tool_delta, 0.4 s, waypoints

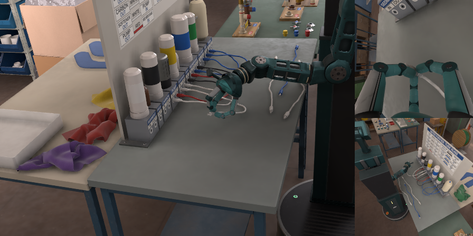R 30 789 1361, -62 70 -34, 58 71 40, 6, tips 0 -5 127, 12 7 136, -13 7 136. Base. Camera 850, -6 50 86, 99 12 0

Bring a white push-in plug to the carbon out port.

R570484516512548528494t500499503i487492488m514492488 B500500500
